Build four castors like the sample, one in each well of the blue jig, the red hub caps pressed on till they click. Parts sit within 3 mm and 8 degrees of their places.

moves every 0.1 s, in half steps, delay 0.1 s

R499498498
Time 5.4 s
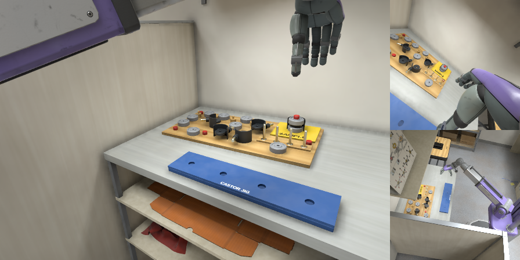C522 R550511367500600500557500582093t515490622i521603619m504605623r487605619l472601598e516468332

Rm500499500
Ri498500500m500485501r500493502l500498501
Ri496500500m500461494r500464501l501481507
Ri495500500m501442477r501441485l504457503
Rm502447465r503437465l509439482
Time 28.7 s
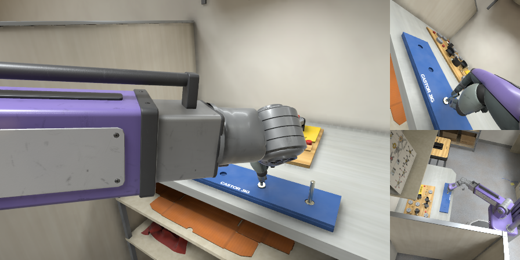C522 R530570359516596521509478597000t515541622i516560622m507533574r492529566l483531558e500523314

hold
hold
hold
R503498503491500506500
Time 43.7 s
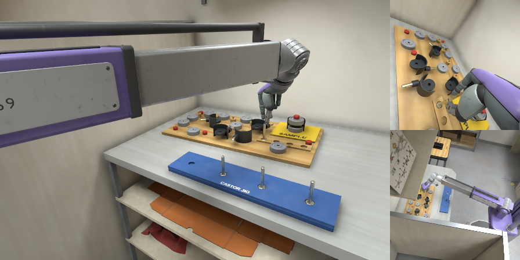C522 R551560426500600500493500600004t515531622i515564623m506536587r491531578l482532570e536509383

R500508500
R500520500
R498530501
R498538501
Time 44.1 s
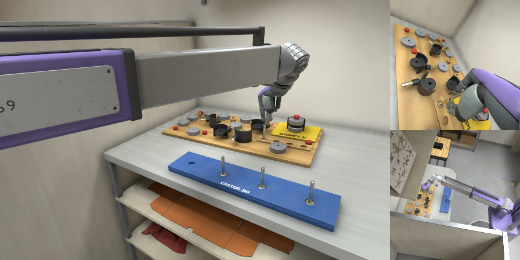C522 R551565426500600500493500600004t515531622i515564623m506536587r491531578l482532570e537513384

R499536498t500501500i500498500
R499526496t500505500i501495499
R498514494
R498504494
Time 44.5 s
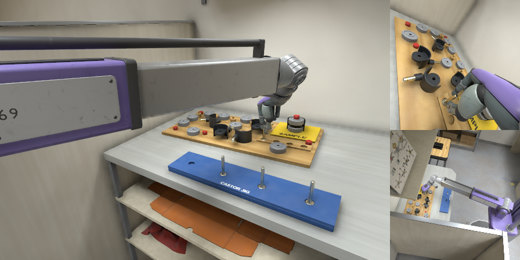C522 R551570426500600500493500600000t515533622i516561622m506536587r491531578l482532570e537518384

Rt500504500i499503501
Rt500504500i499504501
Rt500504500
Rt500504500i500499500
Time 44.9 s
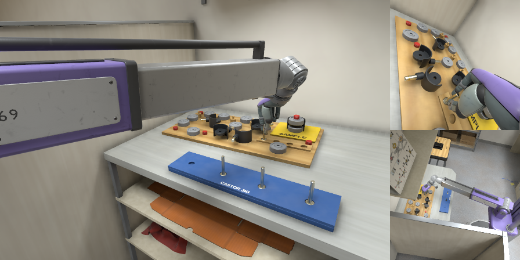C522 R551571426500600500493500600000t515538622i516563622m506536587r491531578l482532570e536519383

Rt500504500i501496499
Rt500505500i501495499
hold
Rt500502498i500501500m500499499
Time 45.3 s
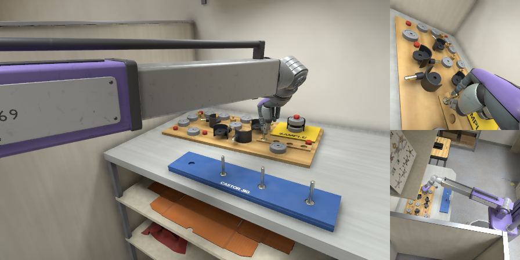C522 R551571426500600500493500600000t515540623i516560622m506537588r491531578l482532570e536519383

Rt500507496i500497500m501498496r500499496l501499498
Ri500496499l501499496
Rm501498496r500499496l502499496
Rt500506498i501494499m500498496r500499496l502499496
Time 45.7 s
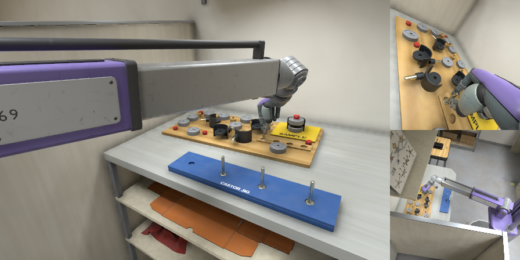C522 R551571426500600500493500600000t516541621i516561622m506536585r492531575l482532567e536519383

Rt500507498m500498496r500499496l502500496
Rm500498496r500499496l501499496
R499490498t500509497m500498496r500499496l501500496
R499478498t501510497i501494499m500498496r500499496
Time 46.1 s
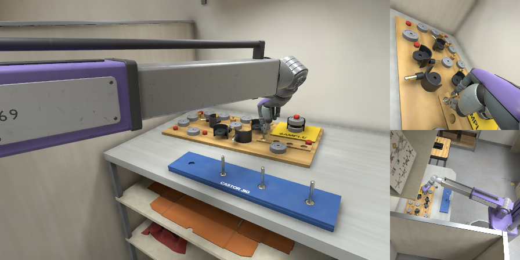C522 R551570426500600500493500600000t516540622i516559622m506535583r492529571l484531562e536518383

R497460497
R492444494500498500500m500499496r500499496l500500498
R474444486500496500500
R447458473500490500500m501499496r500500497
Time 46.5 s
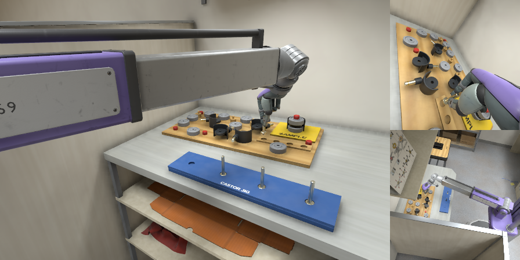C522 R549561425500600500492500600000t516541622i517559622m506535580r492528567l483531559e535510382

R416478456500486500500m501499496
R399492446500482500500
R386500439500480500500m500499496r500501498
R385506440500480500500
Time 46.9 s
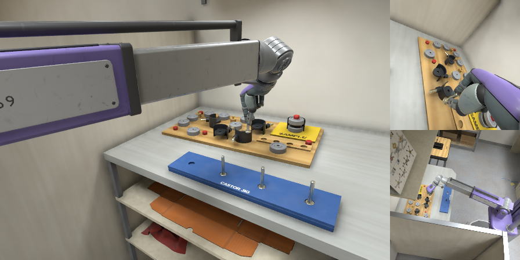C522 R530559415501600500481500598000t516541622i517559622m507534578r492529567l483531558e519508373

R382510438501480502500m500499496
R382514438501480502500
R391518440499482502500m500499496r499500498
R401520446498484501500
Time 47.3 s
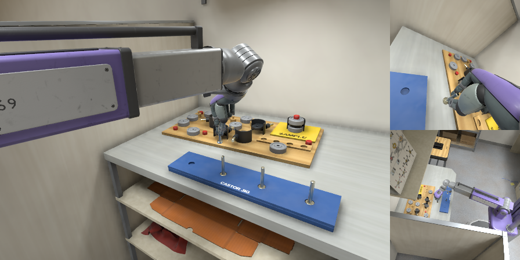C522 R507562403501600500468500595000t516541622i517559622m507534574r492529566l483531558e499510362

R416518456500486500500
R435514466501488502500
R459510478499492502500
R478506487
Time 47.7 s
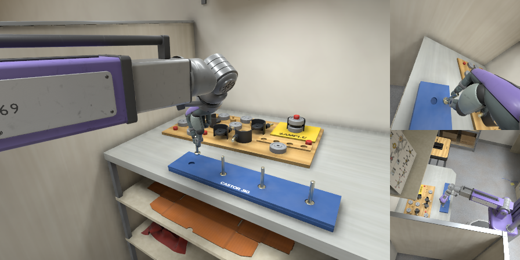C522 R493565396501600500460500592000t516541622i517559622m507533572r492529566l483531558e488513356

hold
hold
R499498498
hold
hold
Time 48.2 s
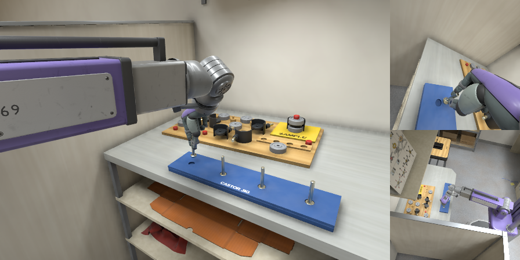C522 R492565395500600500460500592000t516541622i517559622m507533572r492529566l483531558e487513355

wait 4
R497502490510498497500
R493506483520500497500
R492510477528500495500
R492512477529500494500
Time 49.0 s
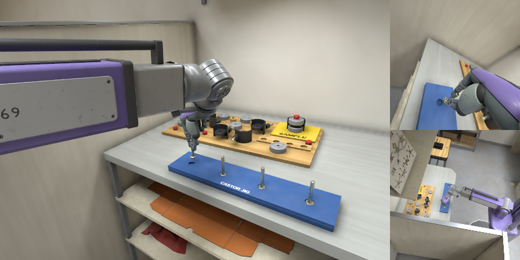C522 R491566394502600509460493591000t516541622i517559622m507533572r492529566l483531558e485516348

R493512481526500495500
R494512485520500499500
R497510490512500499500
R500508492
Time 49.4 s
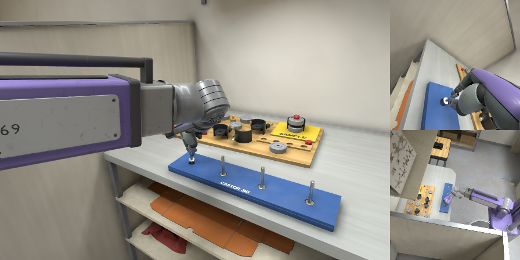C522 R490569391504597525459479589000t516541622i517559622m507533572r492529566l483531558e482522340

R498508494
R498506492
R498504494
R501500496
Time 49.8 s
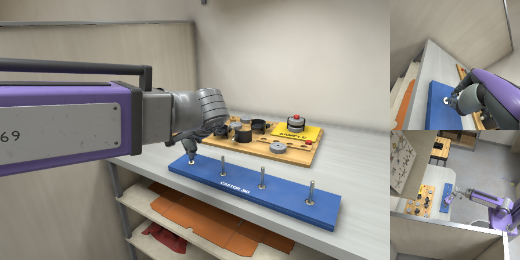C522 R489570390505596526459478589000t516541622i517559622m507533572r492529566l483531558e482523339

hold
hold
hold
R501498504490500501500
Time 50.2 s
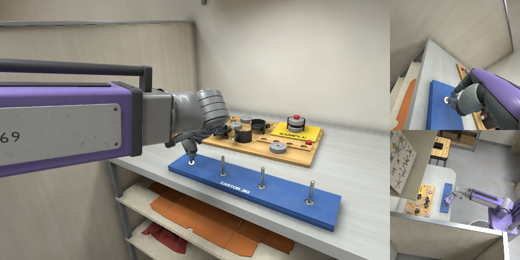C522 R490571390505596526459478589000t516541622i517559622m507533572r492529566l483531558e482523339

R501498510480500503500
R502498516472500505500
R502500516469500506500t501507497i500496499
R502498514474500505500t500502499i500499500r500500499
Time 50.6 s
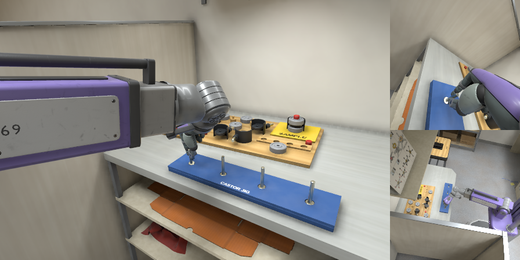C522 R490571391503599515459488591000t516541622i517559622m507533572r492529566l483531558e483521345

R503498510482500503500t500499500i500501500r500500499l500500499
R501498504490500501500r499500500l500500499
Rt500499500i500501500r499500500l500500501
Rt500499500i500501500r500500501l500500501
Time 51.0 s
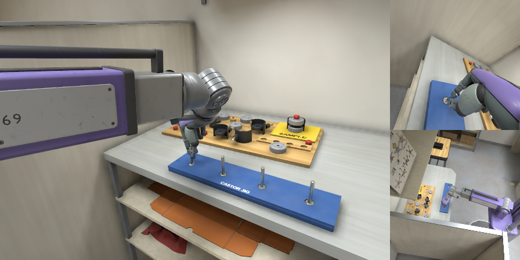C522 R490571393500600500459500591000t515539622i516561622m507533572r492529566l482531557e485518353

Rt500497500i499503501r501500500
R499500498t500492500i499506501m500501505r500500503l501500504
Rt500490500i499507501m500502508r500501507l501500505
Ri499504500m500502510l500501509
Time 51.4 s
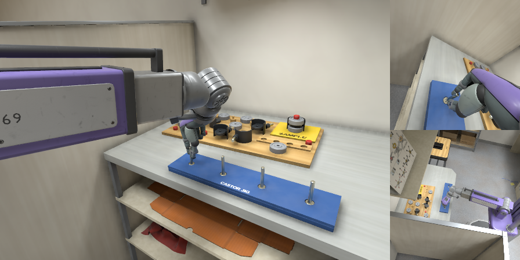C522 R490571393501600500459500591000t515535622i516565623m507533574r492529568l483530559e485518353

R499500498i500501500m500502508r500502506
Ri500498500m500501503r500502504
Ri500499500m500501503r500501503
Rm500501503r499501503l500501502
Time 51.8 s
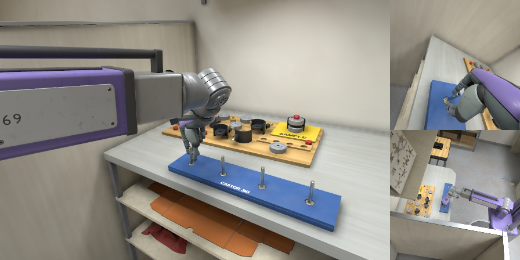C522 R490571393501600500459500591007t515529622i515567623m507535583r492531576l482531567e485518353

Rm500501504l500501504
hold
R499492498t500497499i500503500
R499478498t500494499i500506500
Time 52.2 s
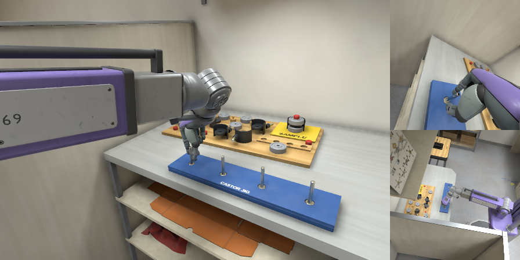C522 R490571393501600500459500591008t515528622i515567623m507536587r491532579l482532570e485518353

R499460502t500491500i500509500
R498446509t500489500i500511500
R496450532500504500500t500488500i500512500
R492466564501508502500t500489500i500511500
